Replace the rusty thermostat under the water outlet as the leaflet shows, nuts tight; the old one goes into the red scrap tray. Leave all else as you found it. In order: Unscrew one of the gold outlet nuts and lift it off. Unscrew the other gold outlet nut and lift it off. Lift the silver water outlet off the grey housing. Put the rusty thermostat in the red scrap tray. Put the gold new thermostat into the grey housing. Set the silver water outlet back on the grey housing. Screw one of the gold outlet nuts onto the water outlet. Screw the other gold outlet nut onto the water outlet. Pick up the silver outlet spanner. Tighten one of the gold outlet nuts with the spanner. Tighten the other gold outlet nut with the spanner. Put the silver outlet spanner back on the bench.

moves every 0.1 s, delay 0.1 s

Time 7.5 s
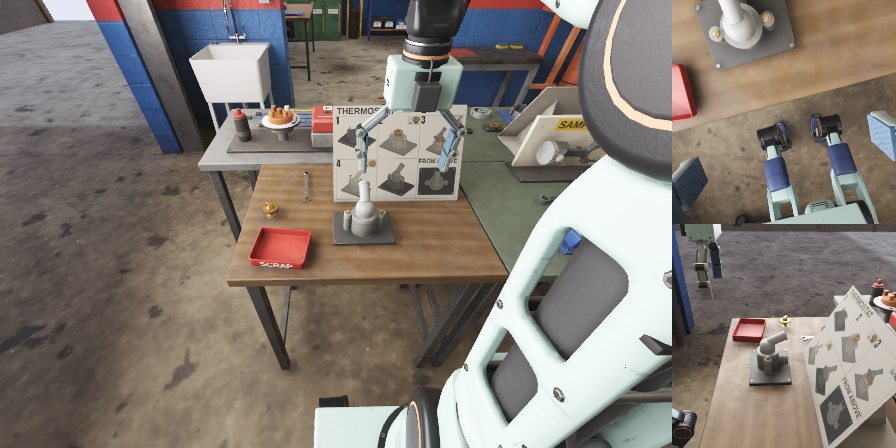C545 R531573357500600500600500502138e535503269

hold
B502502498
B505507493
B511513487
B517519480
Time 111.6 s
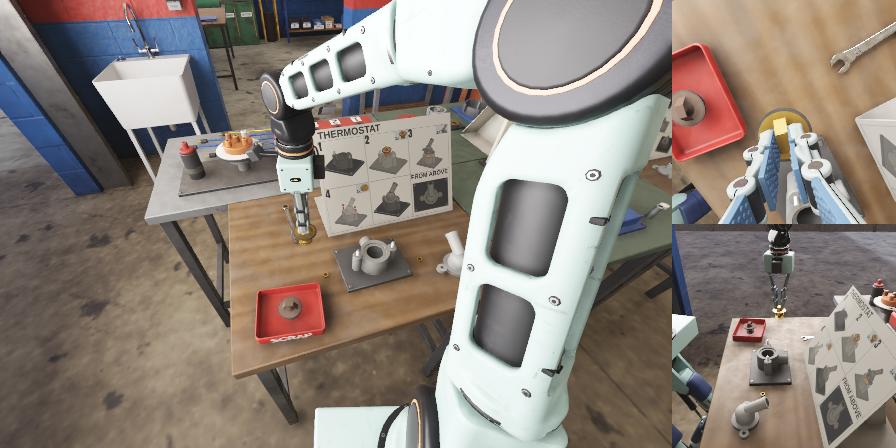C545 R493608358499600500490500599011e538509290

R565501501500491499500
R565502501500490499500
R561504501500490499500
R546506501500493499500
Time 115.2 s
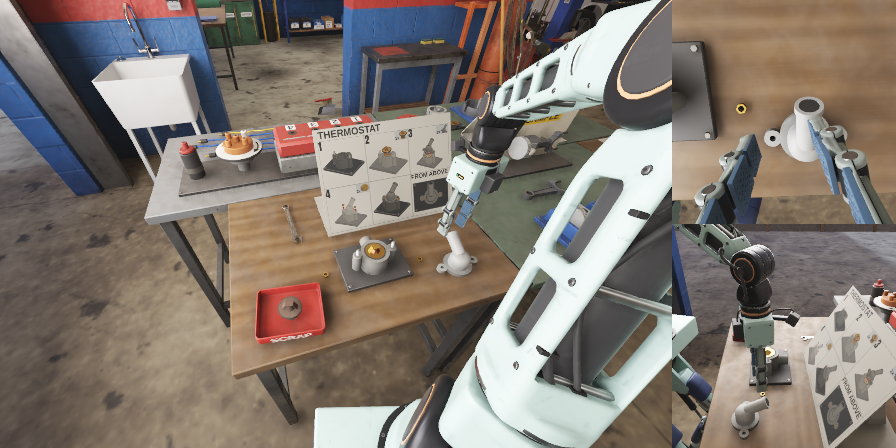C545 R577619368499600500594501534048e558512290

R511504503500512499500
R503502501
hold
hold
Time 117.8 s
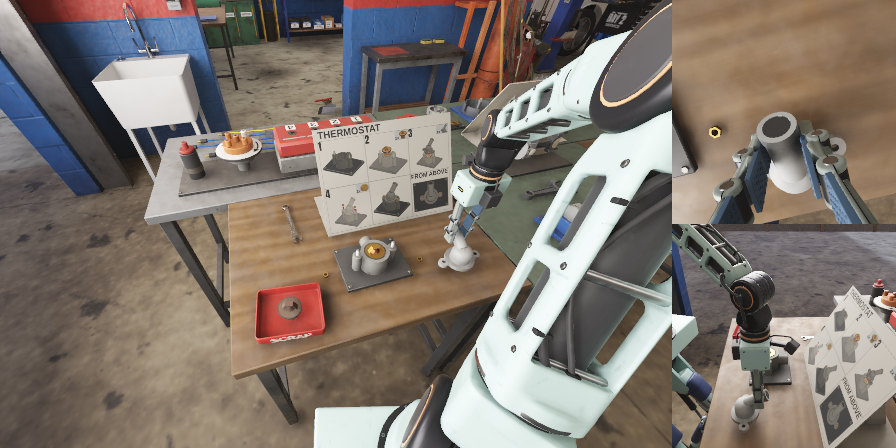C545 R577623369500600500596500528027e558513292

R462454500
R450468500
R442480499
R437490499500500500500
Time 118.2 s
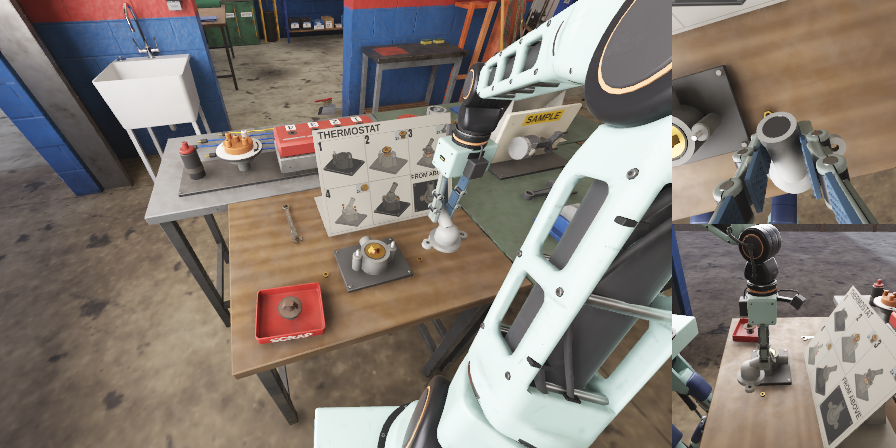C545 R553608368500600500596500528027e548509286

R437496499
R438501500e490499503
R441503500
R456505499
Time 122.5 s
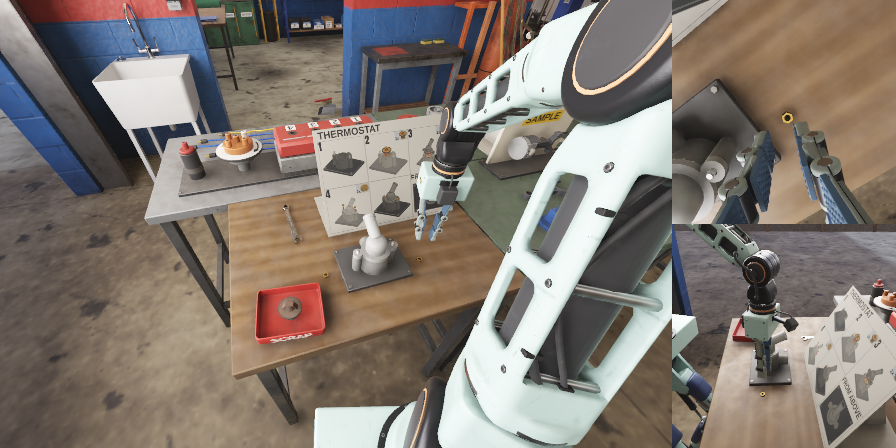C545 R557629366500600500600500491022e551512293

R499512499
hold
R500500500
hold
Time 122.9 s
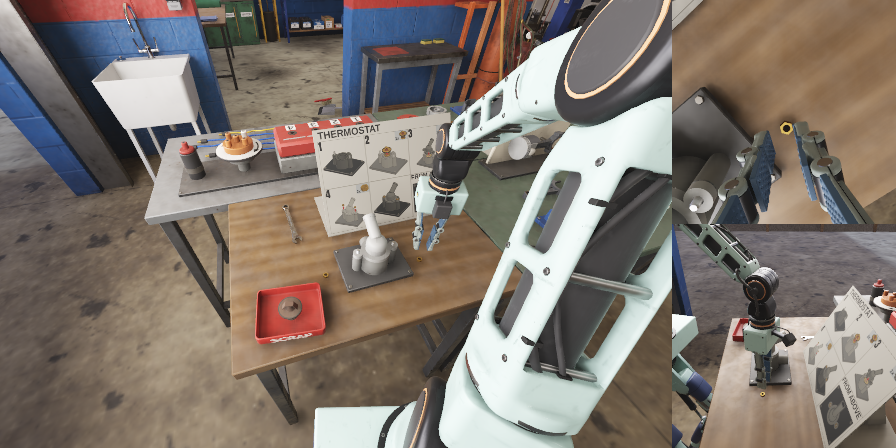C545 R557634366500600500599500488022e552513295

R500501500
R500507500
R501514500501501500500
R501522500
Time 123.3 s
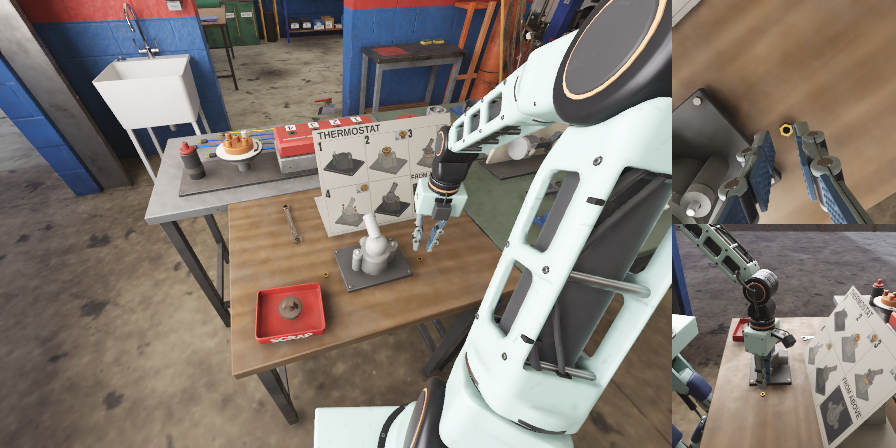C545 R558638366500600500599500487022e553514296

R501526500
R500522500
R500513500
R500505500
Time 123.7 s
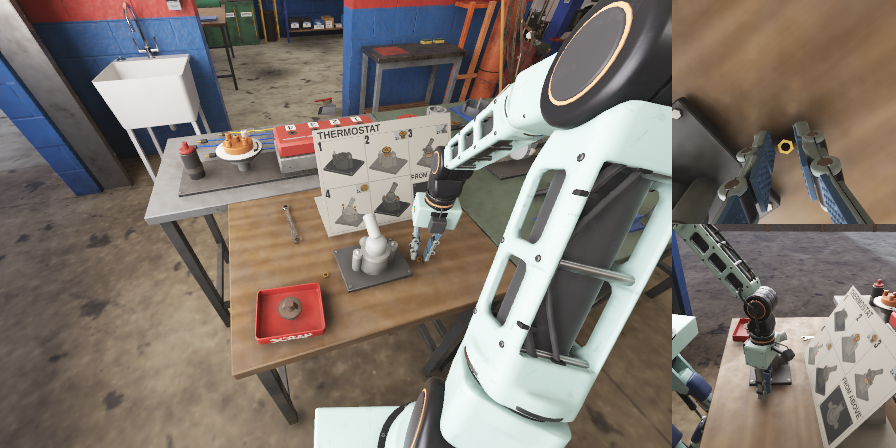C545 R558646366500600500599500487022e554517301

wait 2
R500501500500500500490
R500501500500500500490
R500501500500500500490
R500501500500500500486
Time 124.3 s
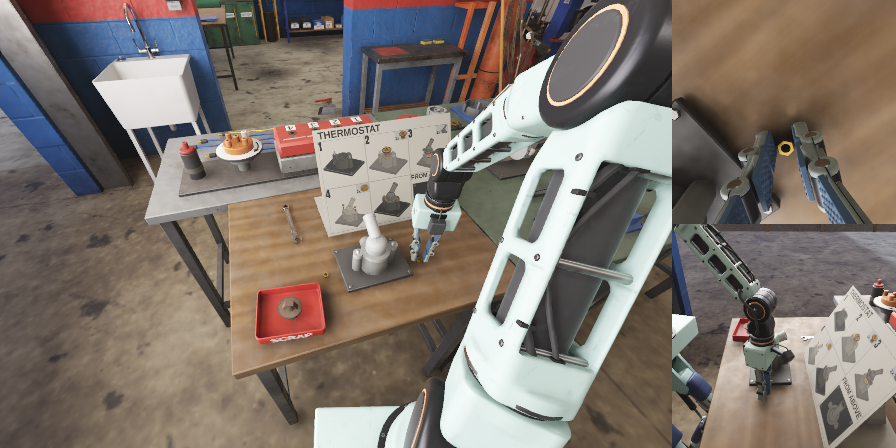C545 R558646366500600500599500487013e554517301

hold
hold
hold
hold
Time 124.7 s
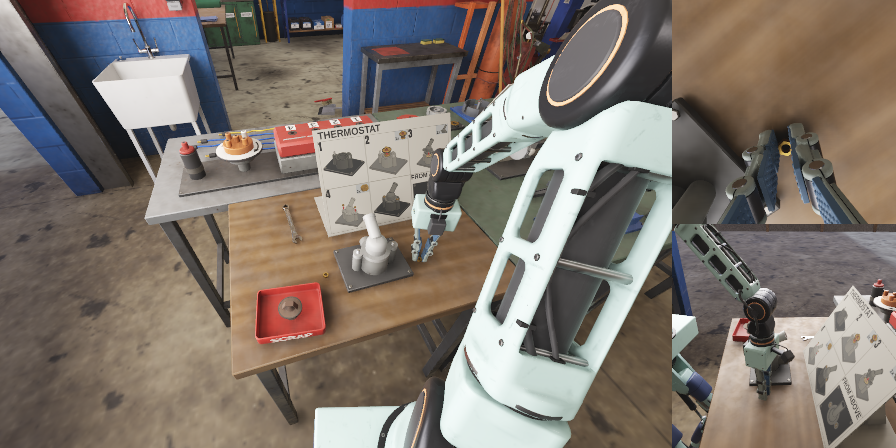C545 R558646366500600500599500487012e554517301

R500496500
R499489500
R496474500
R492461500
R482457499
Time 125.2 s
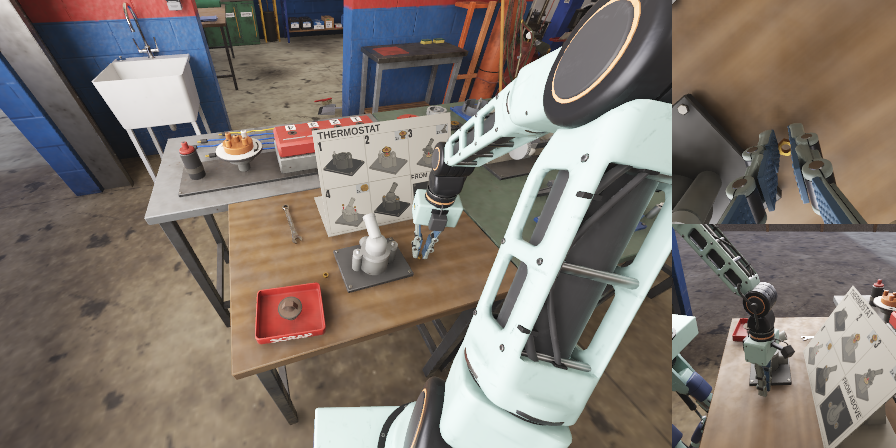C545 R557638366500600501599500487012e551513295

R472458498
R463465497499499500500
R461473497
R469483497
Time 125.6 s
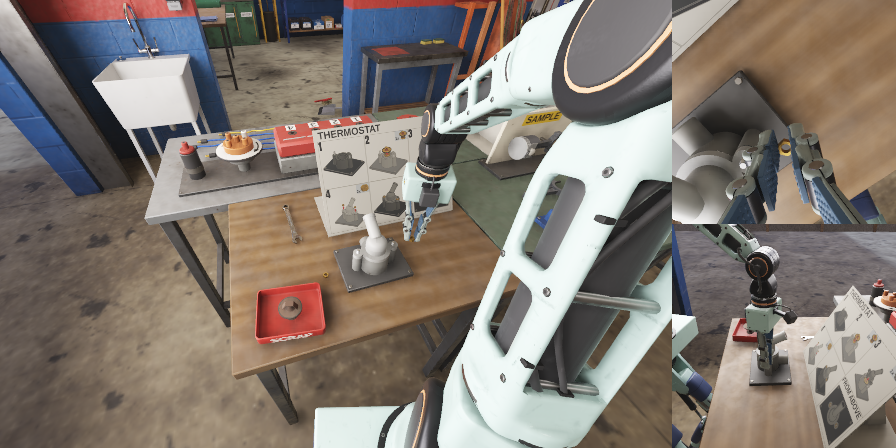C545 R544621364500600501599500488012e544508287

R479491498
R490497500
R497499500
hold
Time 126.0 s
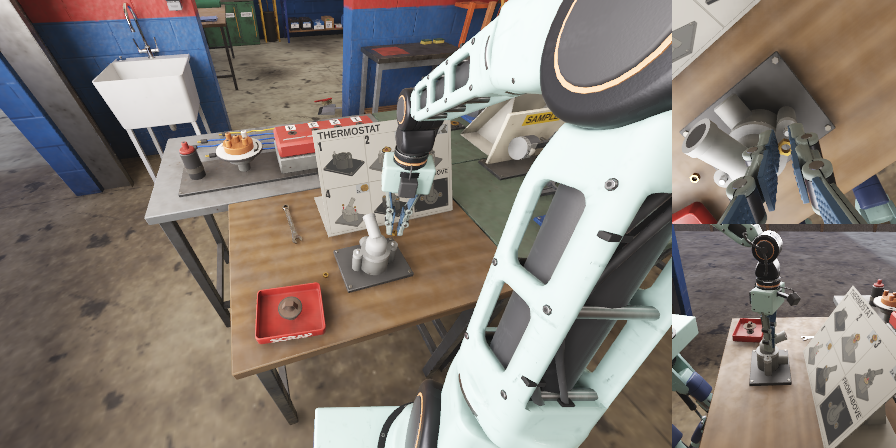C545 R536618364500600500599500488012e542508286

hold
R502507500
R503515500
R502517500
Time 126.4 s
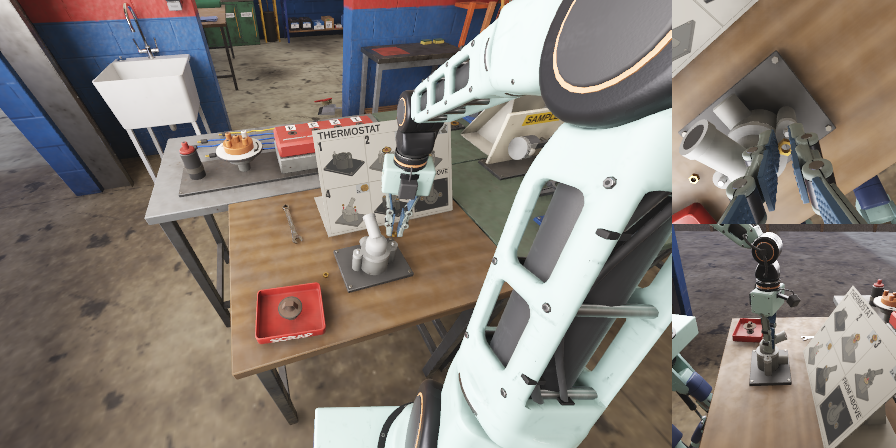C545 R537622364500600500599500488012e542508287

R501515500
R500512500
R500509500
hold
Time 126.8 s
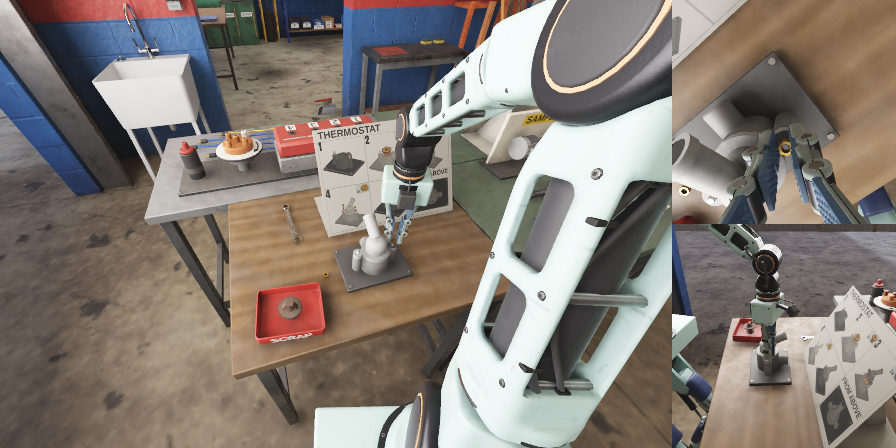C545 R537626364500600500599500488012e543509290

R500502500
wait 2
R501502499500521500500
R503502499500543500500
R503502498500550499500
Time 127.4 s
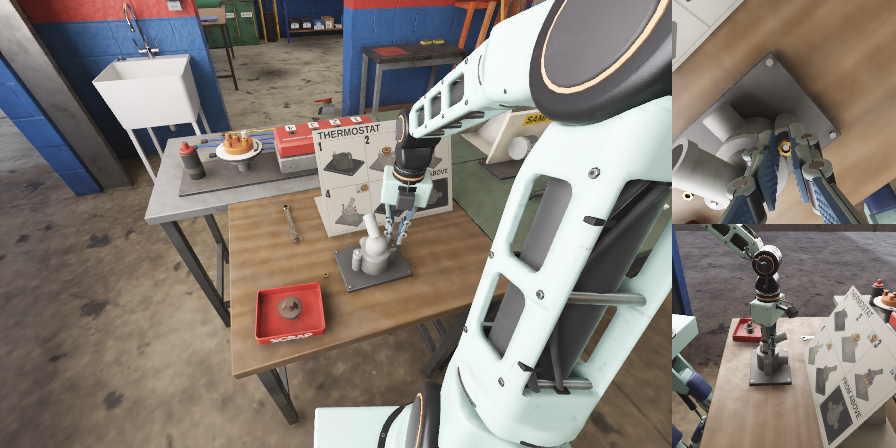C545 R537626364500600500594501467012e542509289

R503502498500551499500
R502502497500552500500
R502502497500552500500
R501502497500551499500e497500499
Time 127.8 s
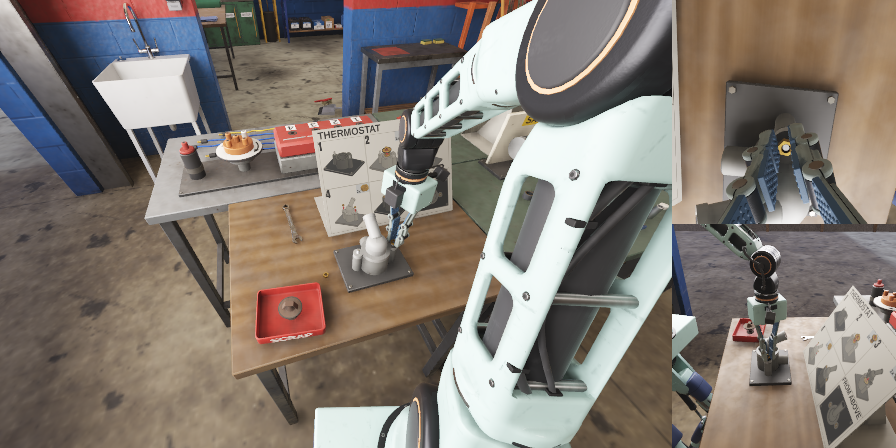C545 R538626363500600500536501407012e539508289

R501502497500551499500
R500502497500552500500
R500502497500551500500
R499502497500547500500
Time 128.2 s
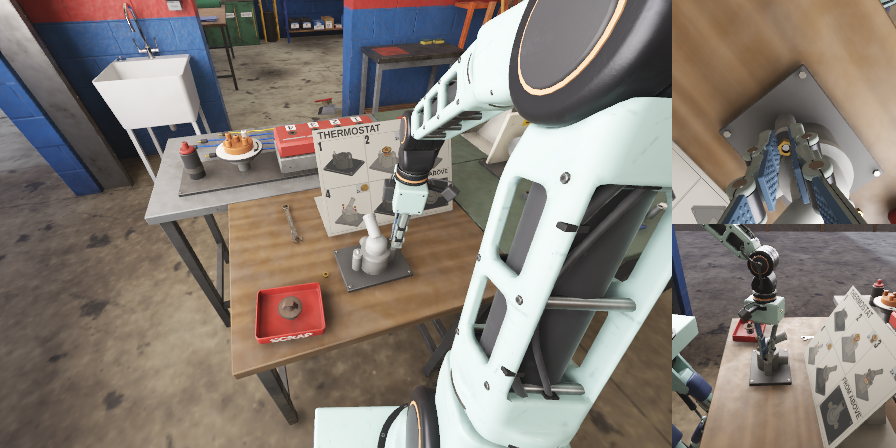C545 R538626361500600500462500408012e537508288

R499502498500542500510
R500502499500525500509
R500502499
hold
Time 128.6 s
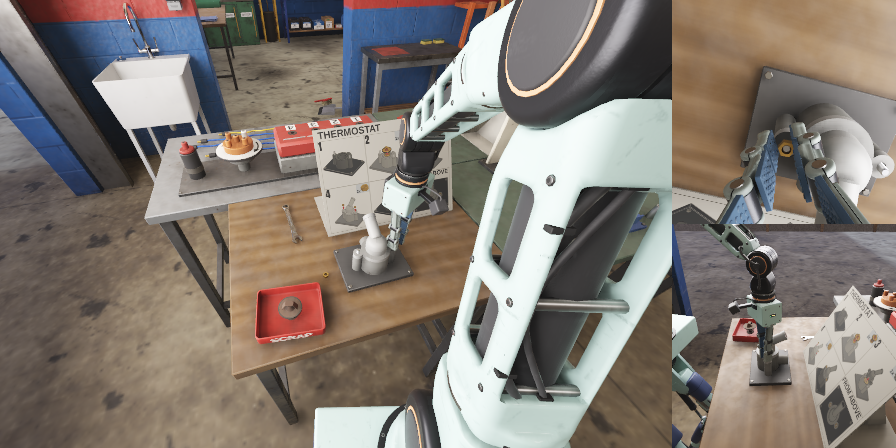C545 R538627361500600500429500430021e536508287

R500499500500496500500
R501499502500475500500
R501500503499453500500
R501500503499444500500
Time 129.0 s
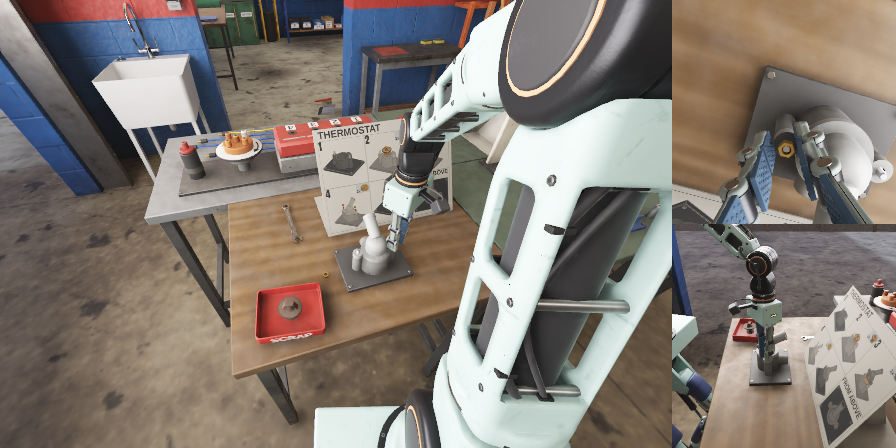C545 R538626361500600500449500414021e537508288

R500500503500441500500
R500500503500441500500
R499500503500441500500
R498500503499441501500
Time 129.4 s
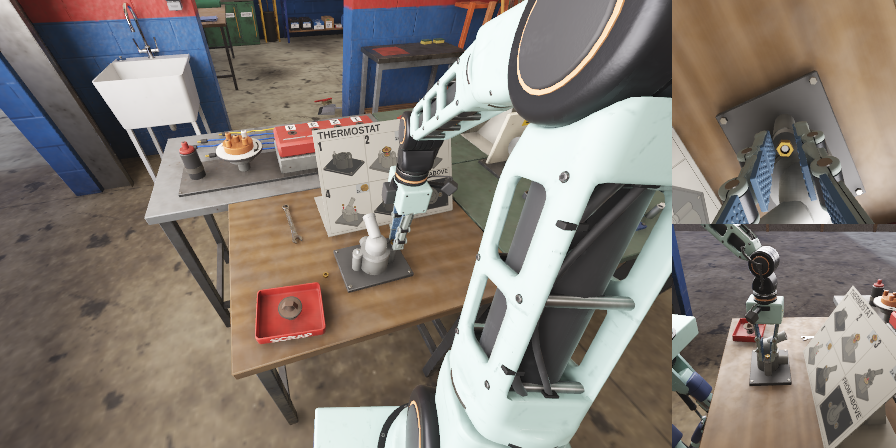C545 R538626362501600500535500406021e539509289

R498500503499442500500e511502503
R498500502500446500500
R498500501500454500479
R498500501500472500500
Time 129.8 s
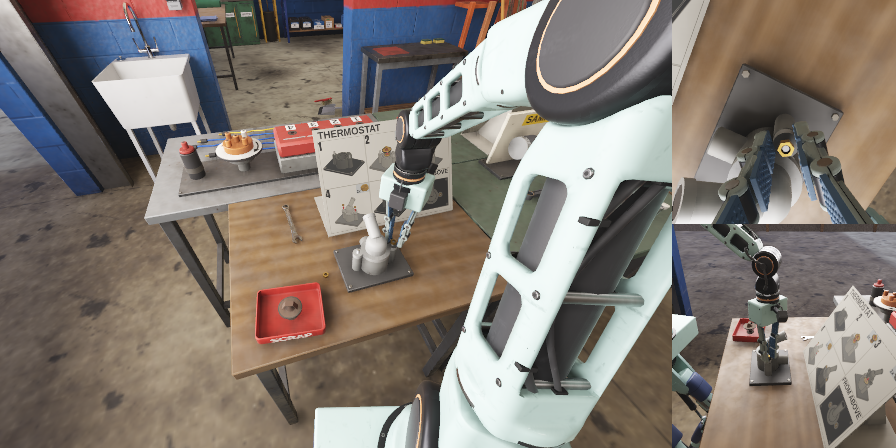C545 R537626363500600500593500463021e543509289

R499500501500490500500
R500500500
hold
hold
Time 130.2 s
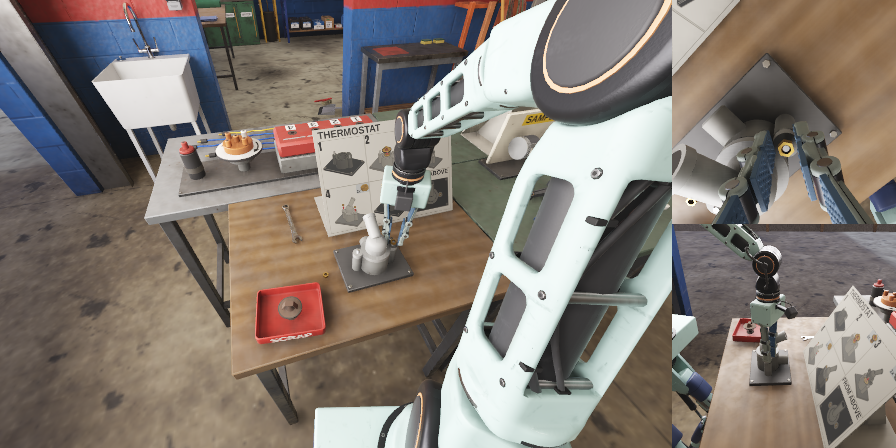C545 R537626364500600500598500479013e543509289

hold
hold
R500500500500504500500
R502500499500525500500
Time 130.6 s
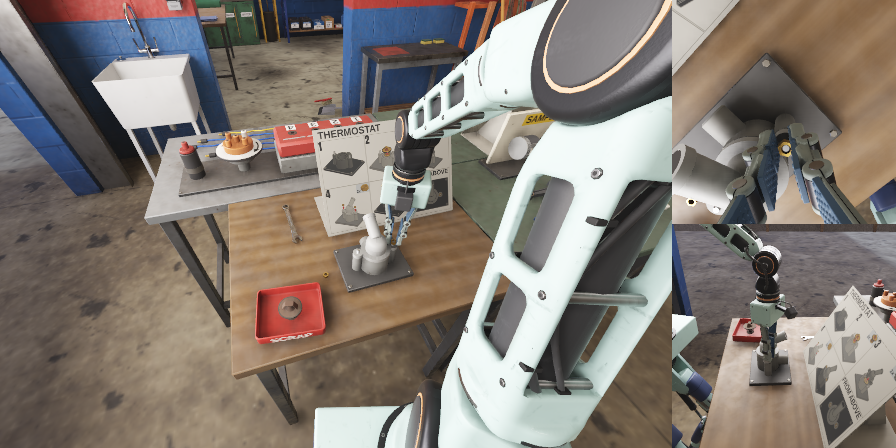C545 R537626364500600500598500478012e543509289

R503500498500547500500
R503500498500557500500
R502500497500558500500
R502500497500558500500
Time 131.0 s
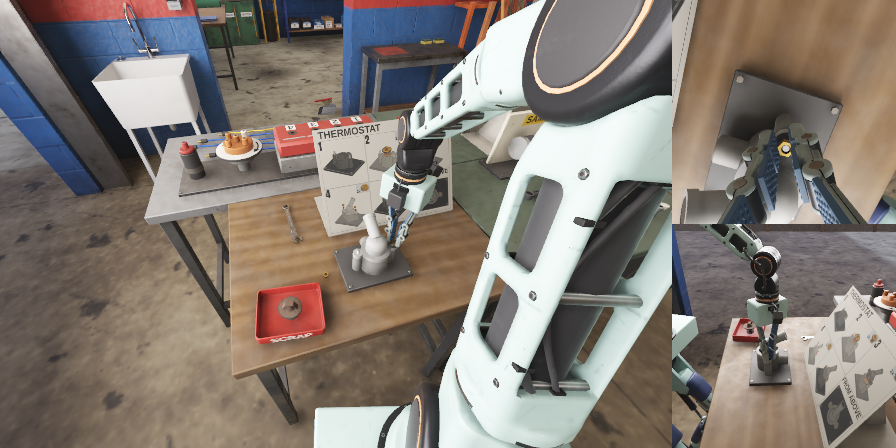C545 R538626363500600500561500421012e540509289

R501500496500559500500
R500500496500559499500
R500500496500558500500
R499500497500555500500
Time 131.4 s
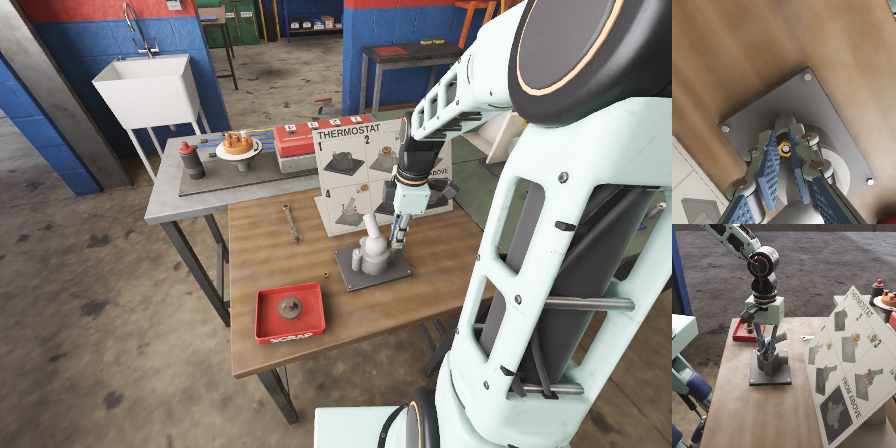C545 R538626361500600501466501406012e537508287

R499500497500546500510
R499500498500527500509
R500500499499509500500
hold
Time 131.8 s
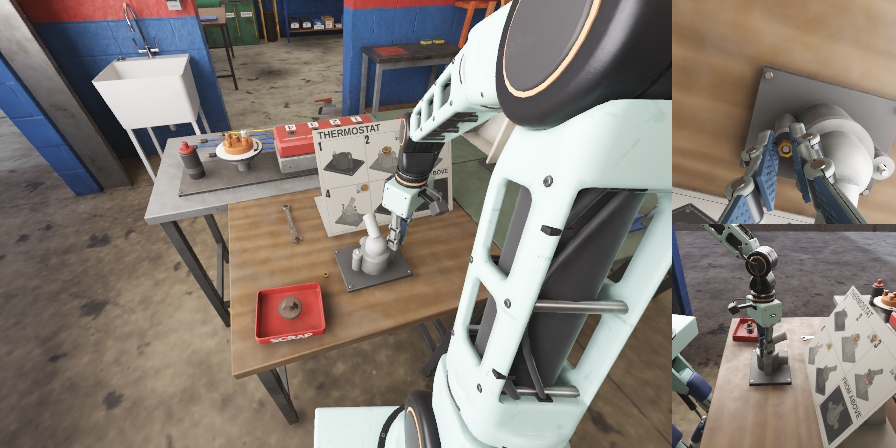C545 R538626361500600501429500430021e536508287

R500500501500496500500
R501500502500475500500
R501500503500453500500
R501500503500444500500e510501502
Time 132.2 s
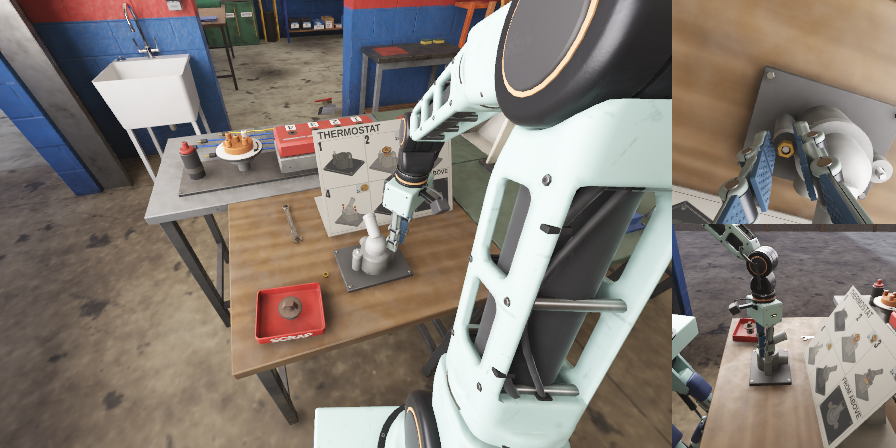C545 R538626361500600500449500414021e537508288

R500500503500442500500
R501500504500441500500
R499500504499441501500
R498500503499441500500
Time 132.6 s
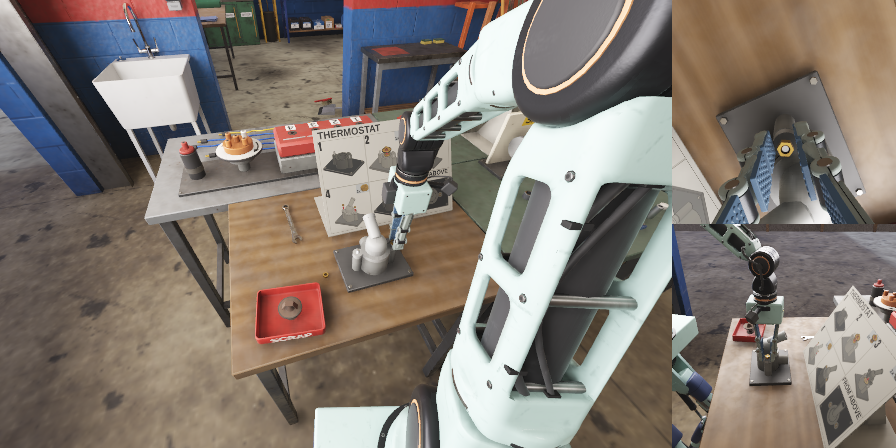C545 R538626363500600500545500411021e540509289

R498500502500442500500
R497500501500447500500
R498500501500453500479
R499500501500472500500
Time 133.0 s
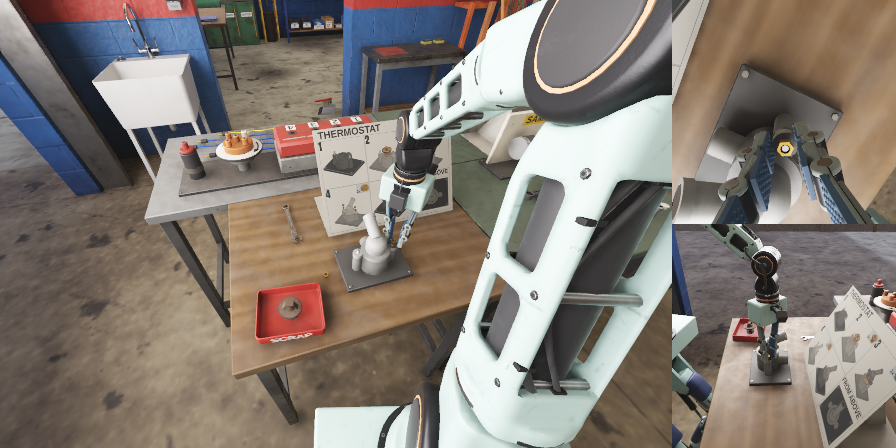C545 R537626363500600500593500463021e543509289

R499500501500490500500
R500500500
R501500500500504501500
R502500499500525500500
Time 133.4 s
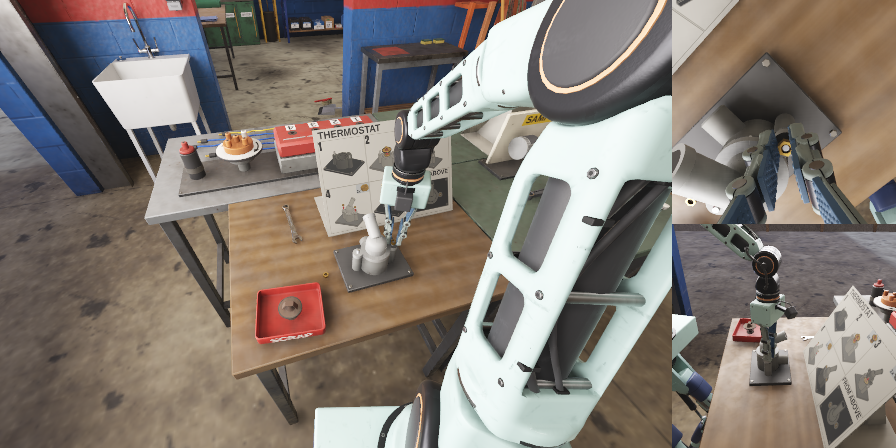C545 R537626364500600500597500477012e543509289

R503500499500548500500
R503500498500558500500
R503500497500559500500
R502500497500558499500
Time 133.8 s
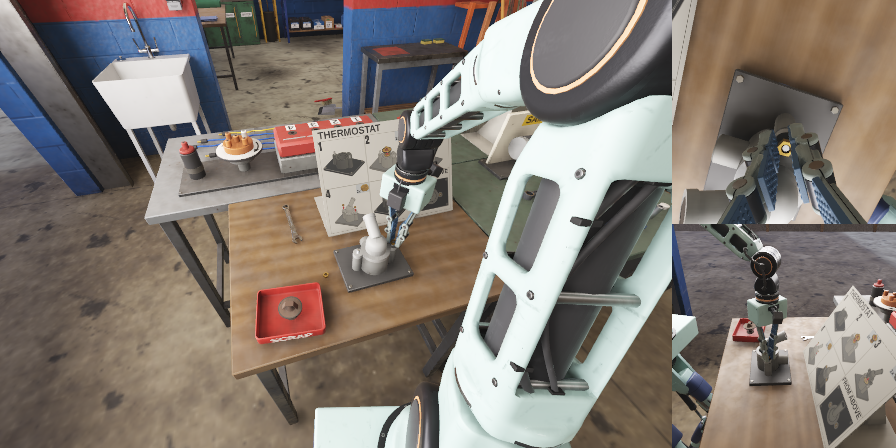C545 R538626363499600500551501414012e540509289

R501500497500558499500
R501500496500559500500
R500500496500558500500
R499500497500554500500e497499498
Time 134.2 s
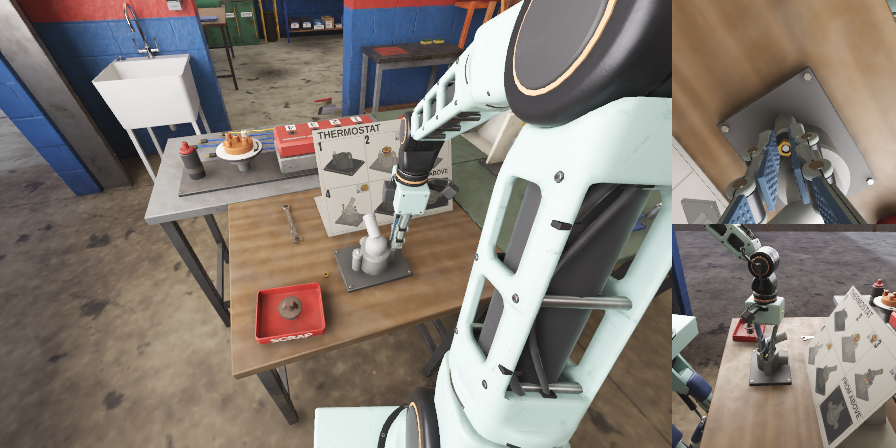C545 R538626361500600500466500406012e537508288

R499500497500547500510
R500500498500528500509
hold
hold
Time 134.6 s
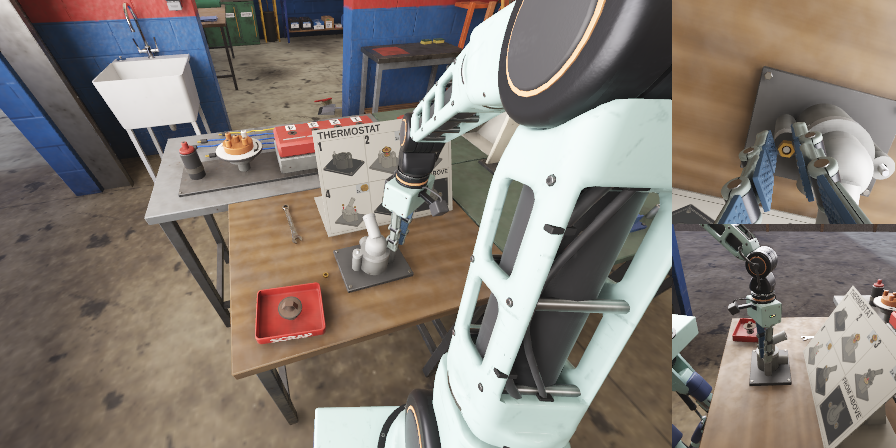C545 R538627361500600501429500430021e536508287

R499500501499496500500
R500500502499475500500
R501500503500453500500
R502500503500443500500
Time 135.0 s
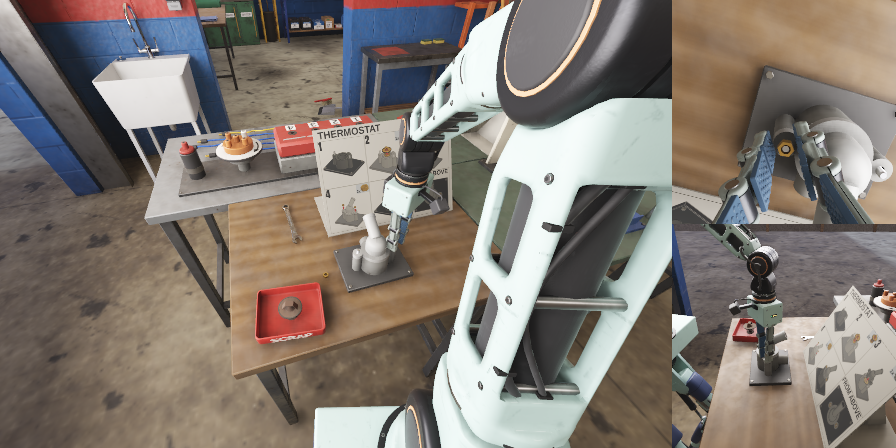C545 R538626361500600500458500409021e537508288

R501500503500441500500
R500500503500441500500
R499500503500441500500
R498500503500442500500
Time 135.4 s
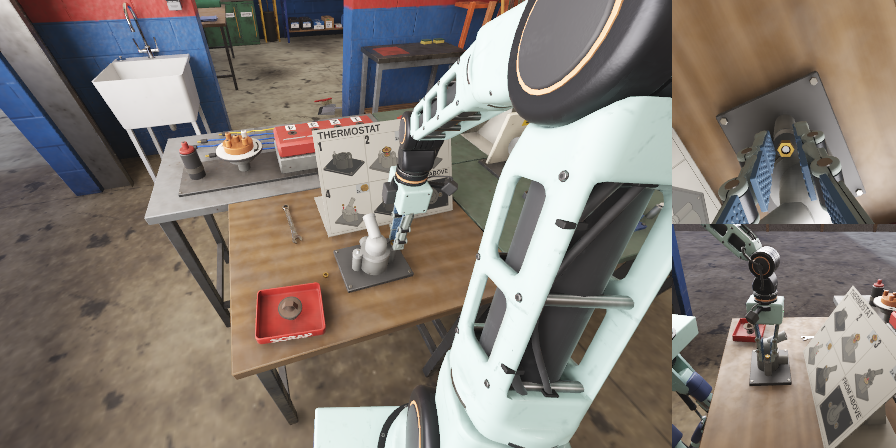C545 R538626363500600500545500410021e540509289

R497500503499442500500
R497500502499446501500e510502502
R498500501500452501479
R499500500500472500500
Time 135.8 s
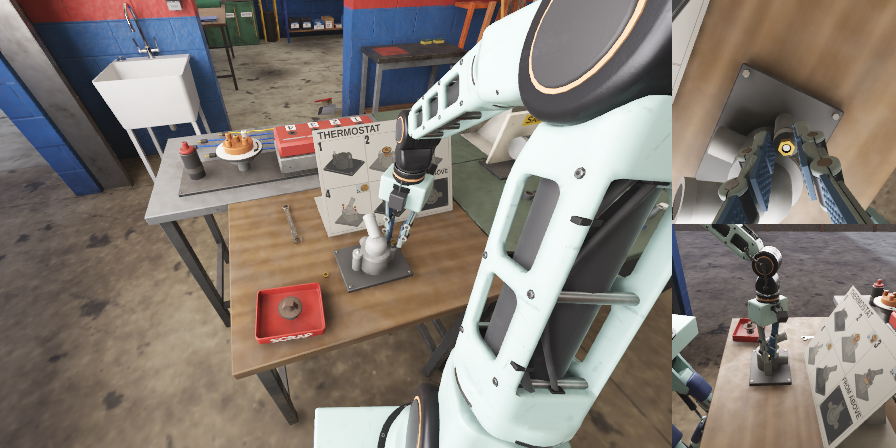C545 R537626363500600500596500470021e543509289

R499500500
R500500501500499500500
hold
hold
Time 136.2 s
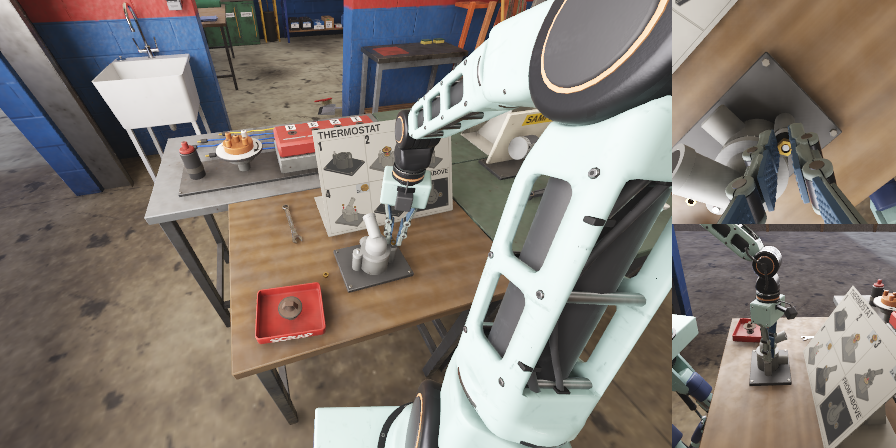C545 R537626364500600500598500479012e543509290

hold
hold
R502500500500525500500
R503500499500550500500
R503500498500558499500
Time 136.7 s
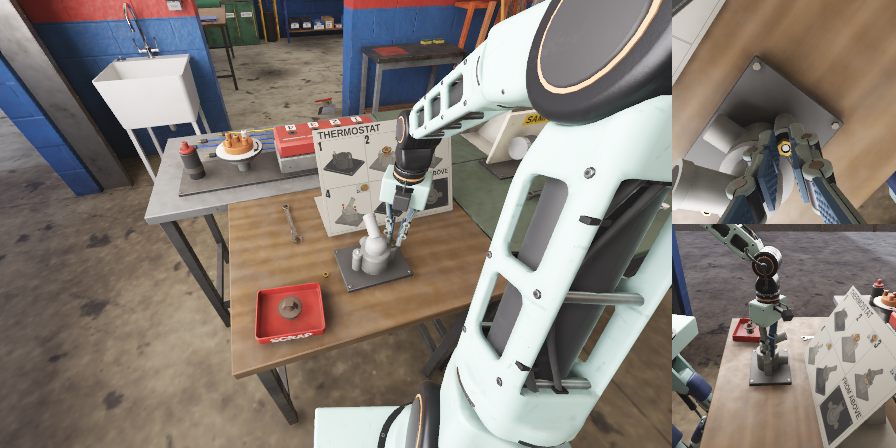C545 R537626363500600500584500445012e542509290

R503500498500559499500
R502500497501559499500
R502500497501559499500
R501500497500559500500
